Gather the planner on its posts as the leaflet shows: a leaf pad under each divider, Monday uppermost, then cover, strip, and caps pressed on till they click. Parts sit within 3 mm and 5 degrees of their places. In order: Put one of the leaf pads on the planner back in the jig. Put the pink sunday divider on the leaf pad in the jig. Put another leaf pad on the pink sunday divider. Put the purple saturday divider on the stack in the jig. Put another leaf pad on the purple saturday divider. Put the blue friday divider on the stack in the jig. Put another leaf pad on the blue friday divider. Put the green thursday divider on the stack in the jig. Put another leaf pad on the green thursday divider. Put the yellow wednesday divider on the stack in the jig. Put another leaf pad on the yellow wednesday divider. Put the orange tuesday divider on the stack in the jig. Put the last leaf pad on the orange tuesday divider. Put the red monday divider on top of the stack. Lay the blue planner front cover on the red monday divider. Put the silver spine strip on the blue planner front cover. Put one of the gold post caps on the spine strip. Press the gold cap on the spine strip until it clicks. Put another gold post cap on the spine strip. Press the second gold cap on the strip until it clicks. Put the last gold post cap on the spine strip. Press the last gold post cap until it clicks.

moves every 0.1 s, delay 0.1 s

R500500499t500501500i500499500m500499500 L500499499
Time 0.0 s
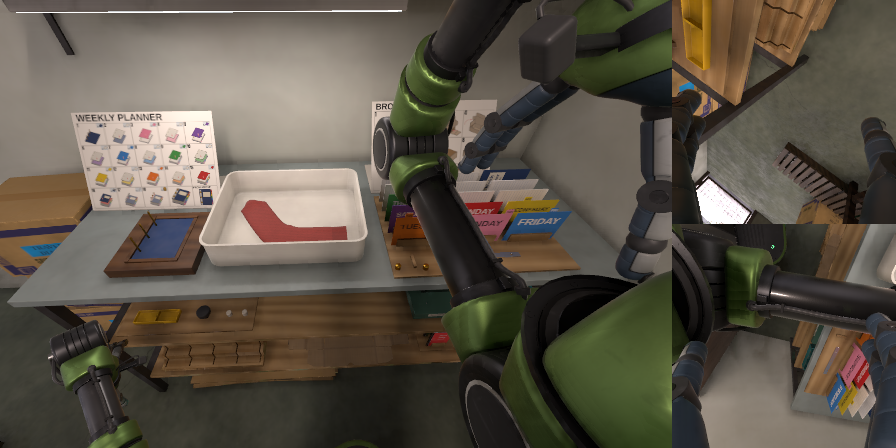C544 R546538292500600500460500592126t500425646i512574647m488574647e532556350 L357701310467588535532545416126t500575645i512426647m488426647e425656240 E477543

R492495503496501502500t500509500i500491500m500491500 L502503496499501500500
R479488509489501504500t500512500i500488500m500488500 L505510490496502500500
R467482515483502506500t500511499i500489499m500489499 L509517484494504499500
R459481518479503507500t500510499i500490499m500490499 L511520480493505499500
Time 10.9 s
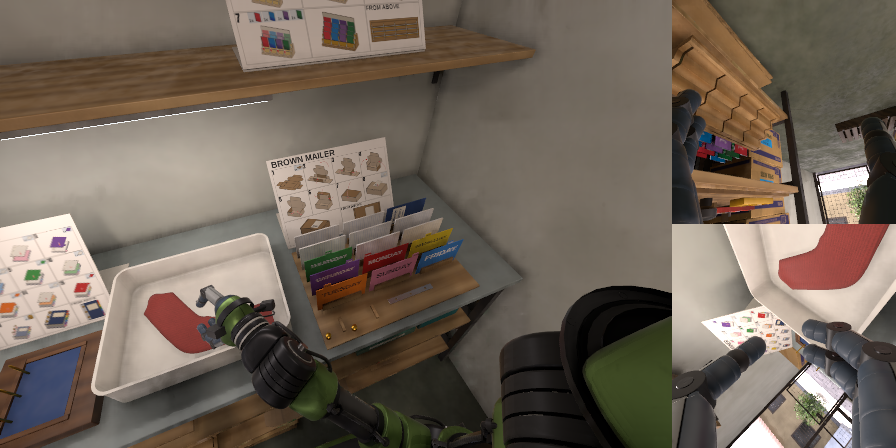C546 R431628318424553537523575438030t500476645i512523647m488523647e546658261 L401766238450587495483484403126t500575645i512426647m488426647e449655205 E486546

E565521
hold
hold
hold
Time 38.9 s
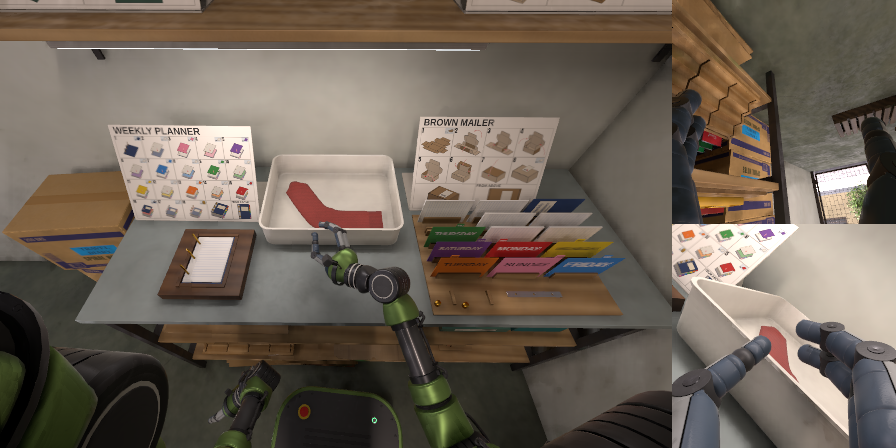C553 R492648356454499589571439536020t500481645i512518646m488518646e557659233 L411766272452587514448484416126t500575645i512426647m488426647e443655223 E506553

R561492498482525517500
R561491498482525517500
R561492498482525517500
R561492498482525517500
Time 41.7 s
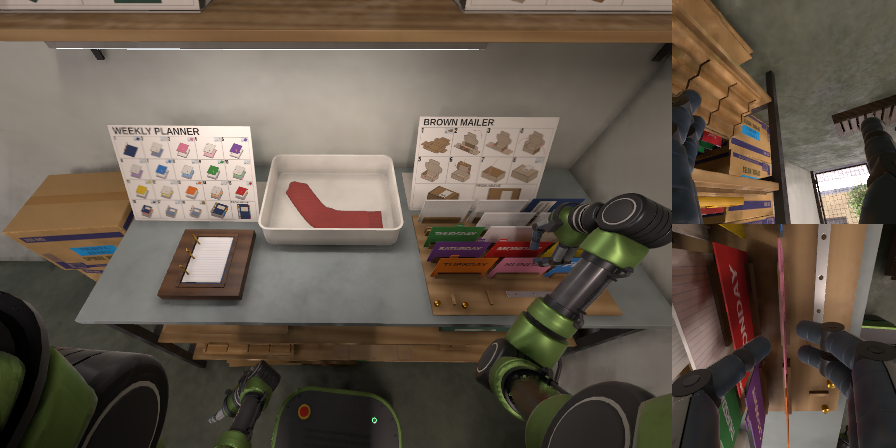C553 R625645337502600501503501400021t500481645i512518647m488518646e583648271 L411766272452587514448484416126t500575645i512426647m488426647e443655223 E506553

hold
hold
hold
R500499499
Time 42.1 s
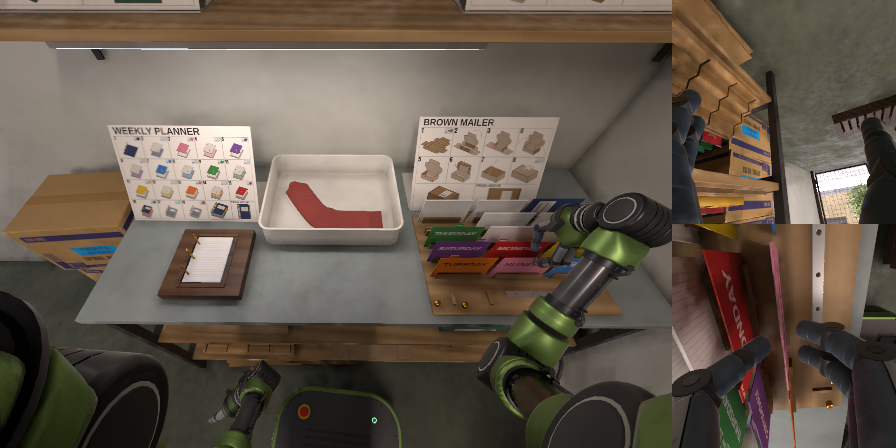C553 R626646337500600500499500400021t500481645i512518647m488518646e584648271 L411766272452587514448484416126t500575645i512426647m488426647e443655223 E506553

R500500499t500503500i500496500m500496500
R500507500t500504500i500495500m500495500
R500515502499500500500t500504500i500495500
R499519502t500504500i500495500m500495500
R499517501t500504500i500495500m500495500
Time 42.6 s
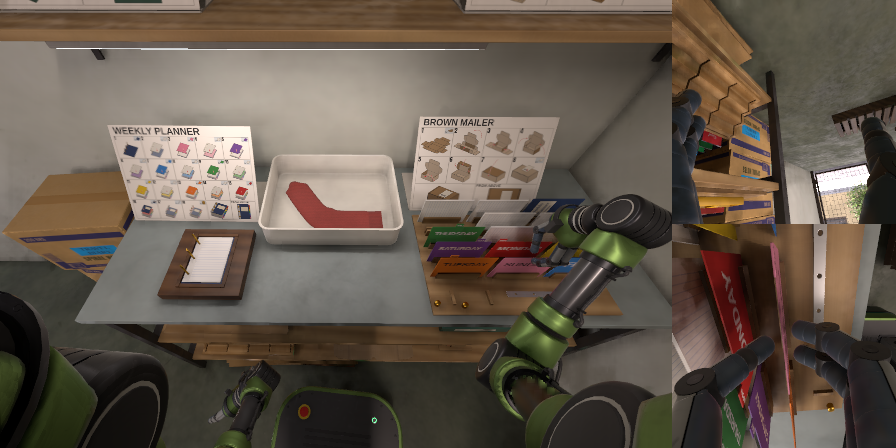C553 R626648338500600500500500400013t500484645i512514647m488514646e583648270 L411766272452587514448484416126t500575645i512426647m488426647e443655223 E506553

R499512500t500504500i500495500m500495500
Rt500504500i500495500m500495500
R499502499t500504500i500495500m500495500
R499499499t500504500i500495500m500495500
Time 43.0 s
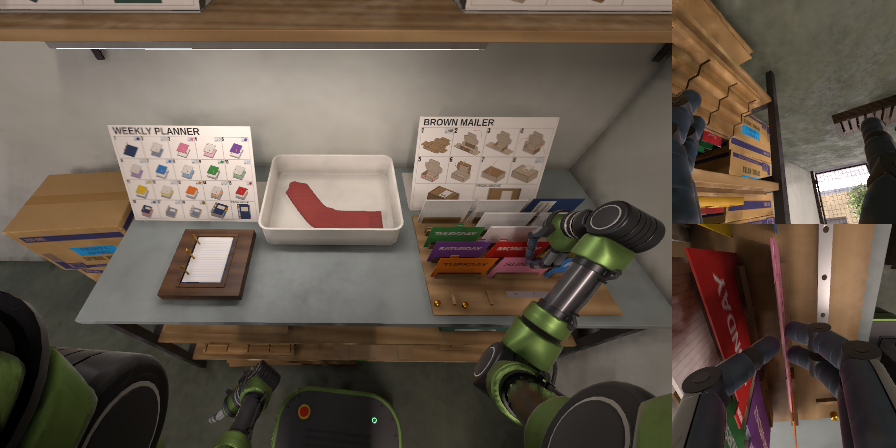C553 R626653338500600499500499400003t500489645i512509647m488509647e582649269 L411766272452587514448484416126t500575645i512426647m488426647e443655223 E506553

R499491499t500502500
R499481499500499499500t500508496i500494497m500494497
R499472499499496497500t500517491i500487493m500488493
R497468498498491493500t500523486i500482490m500483490
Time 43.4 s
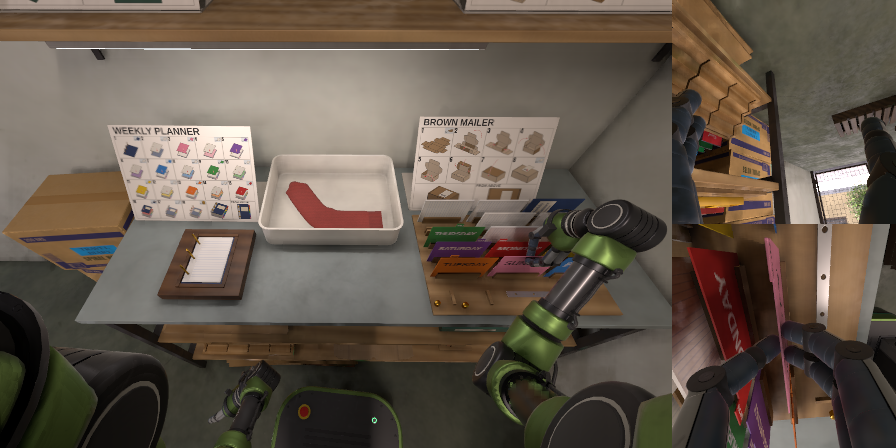C553 R626651338500600499500499400000t500491646i512506647m488506647e582649270 L411766272452587514448484416126t500575645i512426647m488426647e443655223 E506553

R493471494496486488500t500521487
R487477491494482482500t500521488i500482490
R481485486492482476500t500520489m500483491
R474490482491484472500
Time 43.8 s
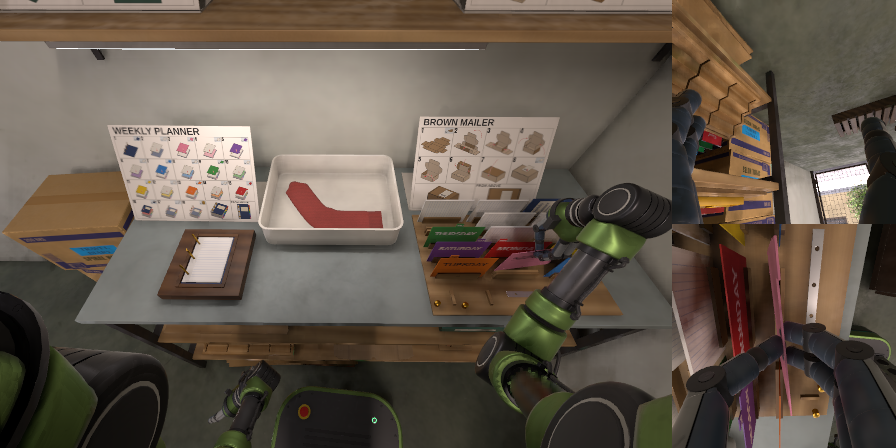C553 R625642337513599496513494401000t500493644i512505646m488505646e583647274 L411766272452587514448484416126t500575645i512426647m488426647e443655223 E506553

R469494478491487470500
R465497476491489469500
R461500474492490469500
R458501474493491468500
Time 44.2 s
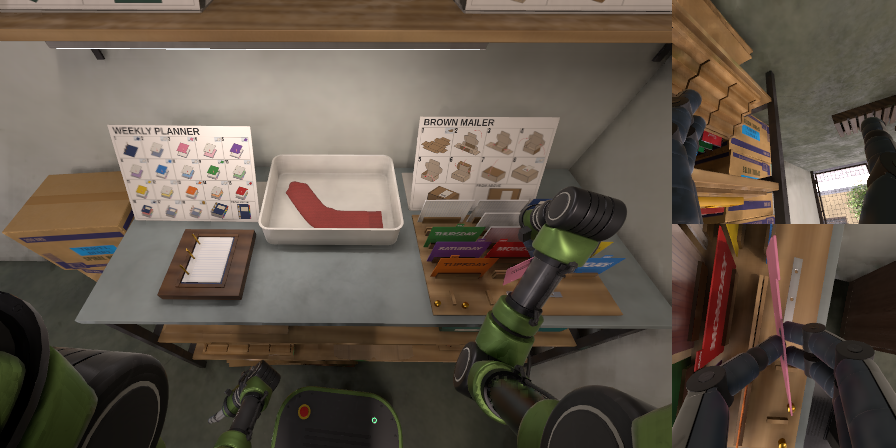C553 R616639330546589491525478406000t500493644i512505646m488505646e570652269 L411766272452587514448484416126t500575645i512426647m488426647e443655223 E506553

R454503474493490468500
R450503474494489468500
R446503476494487469500
R443502478495484470500
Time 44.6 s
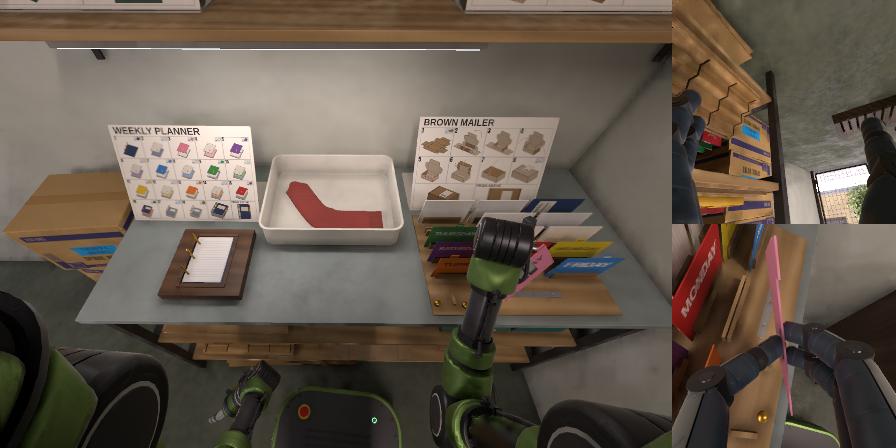C553 R602640322575565492524461411000t500493644i512505646m488505646e557658251 L411766272452587514448484416126t500575645i512426647m488426647e443655223 E506553

R440501482496481473500
R437500486496478476500
R435499491495475479500
R434498496495472482500
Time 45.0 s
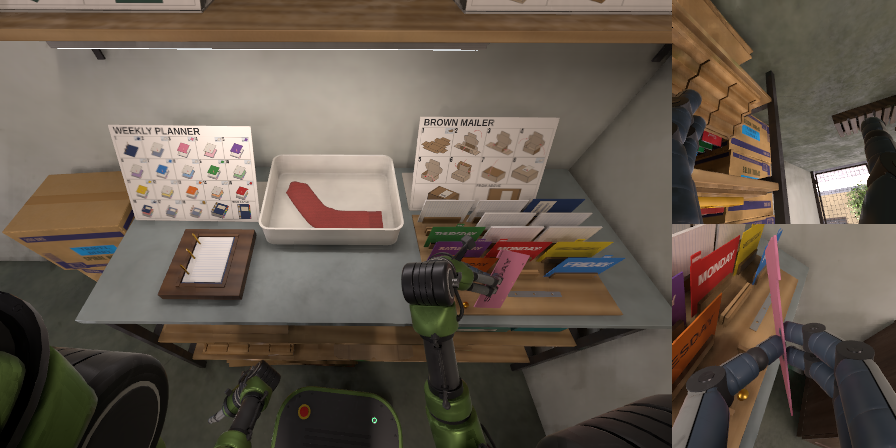C553 R582639317593537507527448419000t500493644i512505646m488505646e558658231 L411766272452587514448484416126t500575645i512426647m488426647e443655223 E506553

R434496501494470485500
R435495504494469487500
R436495506493469489500
R437495508493468491500
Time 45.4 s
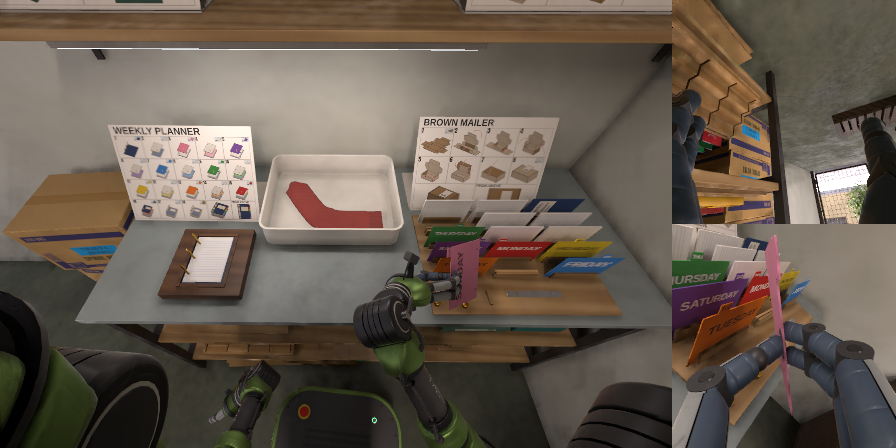C553 R560638317591520537541437434000t500493644i512505646m488505646e565657227 L411766272452587514448484416126t500575645i512426647m488426647e443655223 E506553

R439495510493468492500
R440495512494467493500
R440495513494467493500
R441496513495467493500
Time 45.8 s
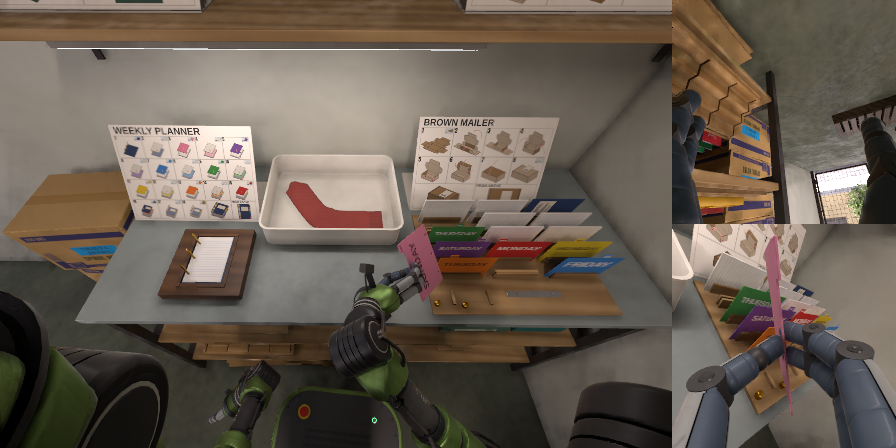C553 R539636321573515567554428457000t500493644i512505646m488505646e566658229 L411766272452587514448484416126t500575645i512426647m488426647e443655223 E506553

R441497513495467494500
R441500513496466494500
R441501512498466494500
R442504511499466494500t500519490i500481490
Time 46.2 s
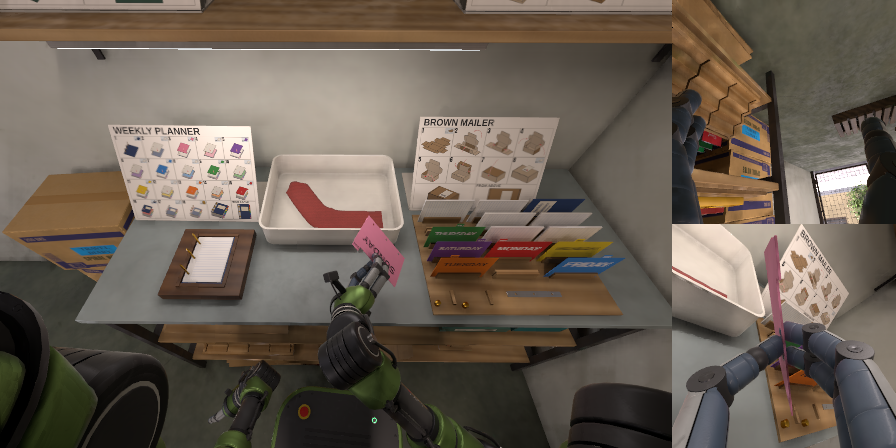C553 R519635325545514588559421483000t500493644i512505646m488505646e565658231 L411766272452587514448484416126t500575645i512426647m488426647e443655223 E506553

R443506510501466494500
R444508510502465495500
R444509511502465495500
R444508511503465495500
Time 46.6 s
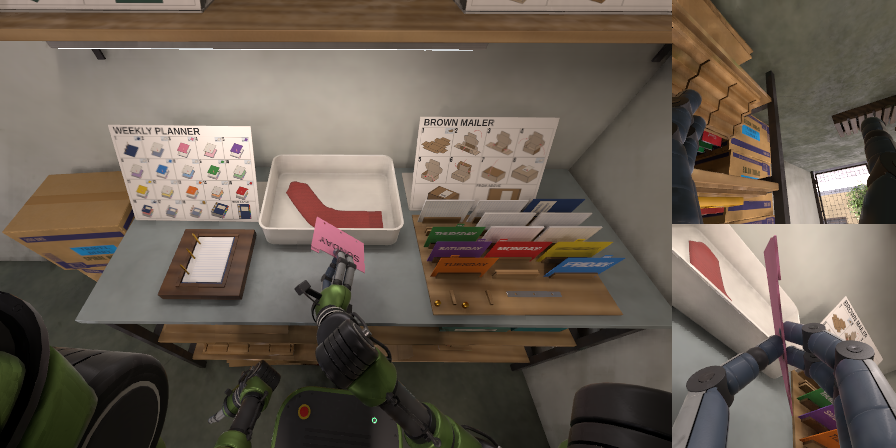C553 R498636329509511599555417505000t500493644i512505646m488505646e564658231 L411766272452587514448484416126t500575645i512426647m488426647e444655223 E506553

R443507513503466495500
R443506514504466495500
R442505516504466494500
R441504517504466494500
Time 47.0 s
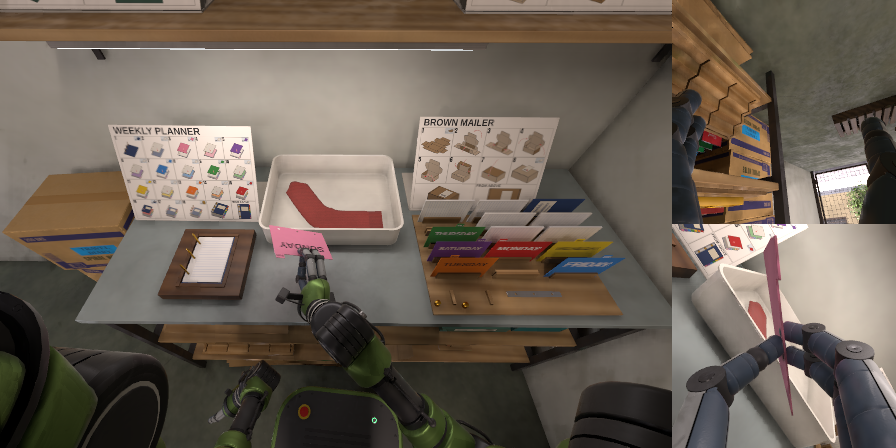C553 R478639333471508595544413521000t500493644i512505646m488505646e560658233 L411766272452587514448484416126t500575645i512426647m488426647e443655223 E506553

R440504518505466494500
R440504520506466494500
R440505521508466494500
R441505521509467494500
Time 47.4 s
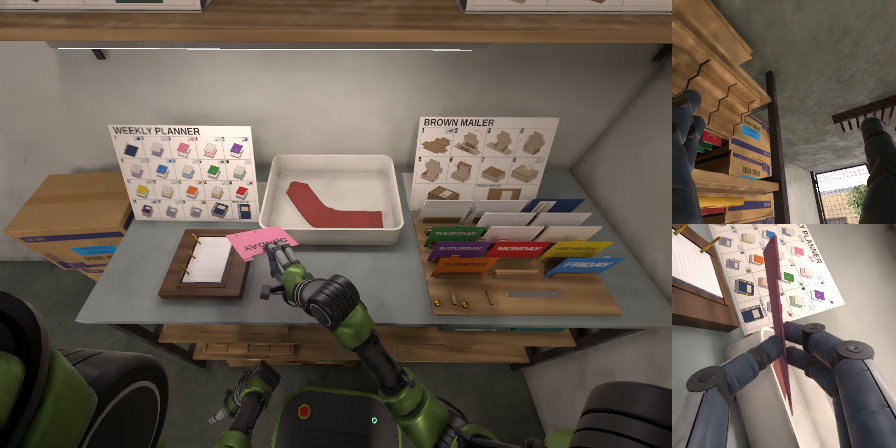C553 R457641338437507578527408529000t500493644i512505646m488505646e550658243 L411766272452587514448484416126t500575645i512426647m488426647e444655223 E506553

R442506520510467494500
R445507520510468494500
R449509519511468494500
R454510518512469494500
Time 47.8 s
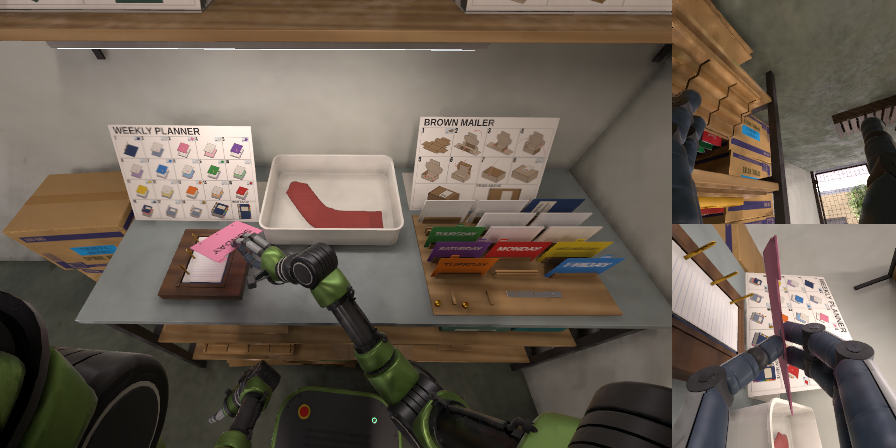C553 R437644343413505550509404525000t500493644i512505646m488505646e538655258 L412766272452587514448484416126t500575645i512426647m488426647e444655223 E506553

R463511515513470495500
R471511512514472496500
R482511508513477496500
R490509505511481497500i500480489
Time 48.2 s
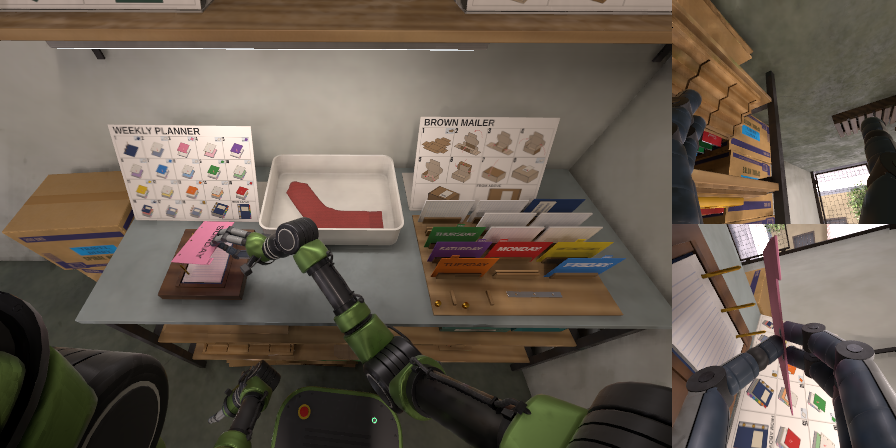C553 R422648348402506517496401511000t500493644i512505646m488505646e528647273 L412766272452587514448484416126t500575645i512426647m488426647e444655223 E506553

R496506501507488498500
hold
hold
hold
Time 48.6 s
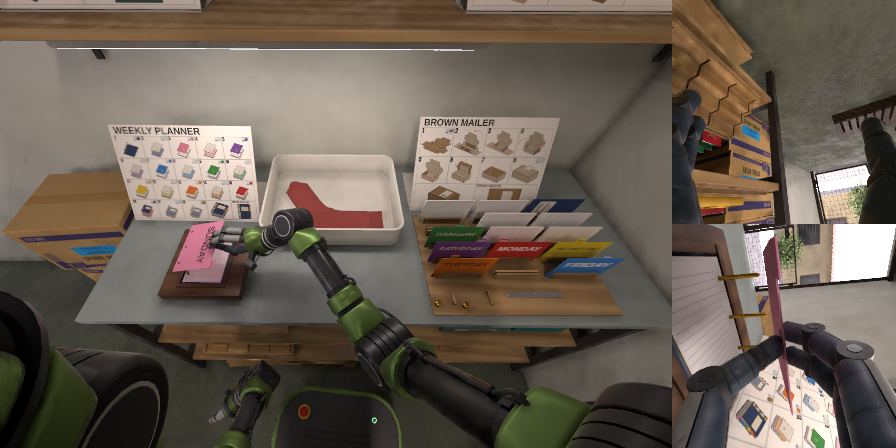C553 R419651348400508501492400500000t500493644i512505646m488505646e525643279 L412766272452587514448484416126t500575645i512426647m488426647e444655223 E506553

hold
hold
hold
R500498500
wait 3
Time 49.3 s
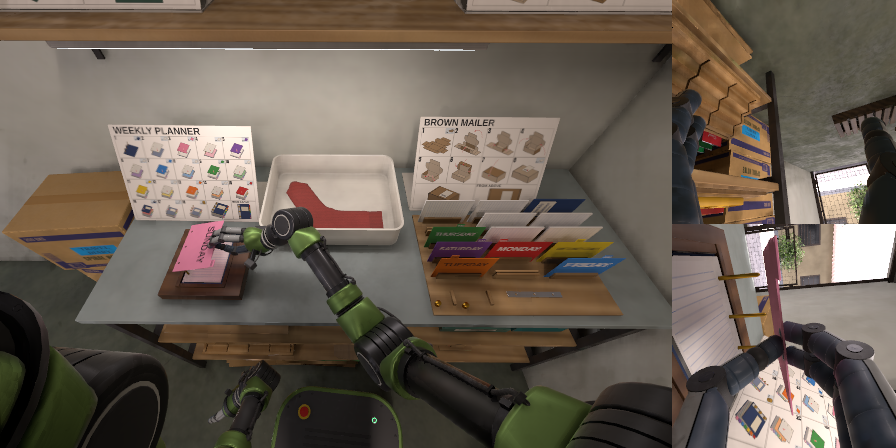C553 R419651349400508501492400500000t500493644i512505646m488505646e524643280 L412766272452587514448484416126t500575645i512426647m488426647e444655223 E506553

R501505499500499502500
R502510499500499504500
R502513499500499504500
R502512500
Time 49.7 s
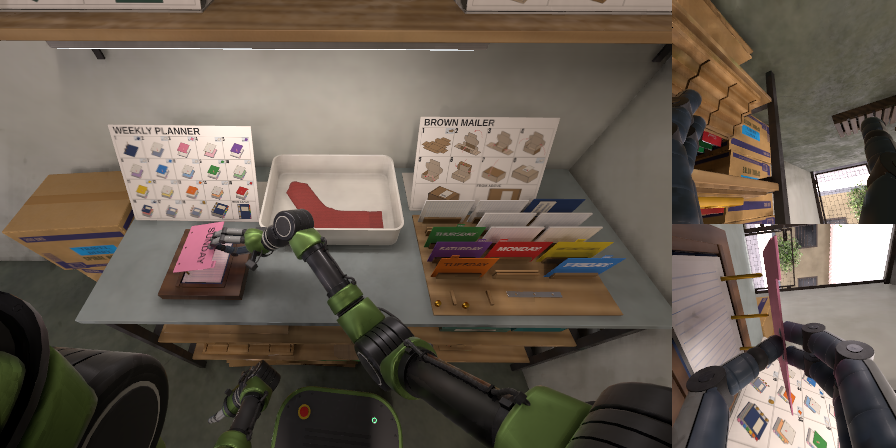C553 R419653349400505500495400500000t500493644i512505646m488505646e525643280 L412766272452587514448484416126t500575645i512426647m488426647e444655223 E506553

R501512499
R501515499
R500515499500500496500
R499513499500500492500
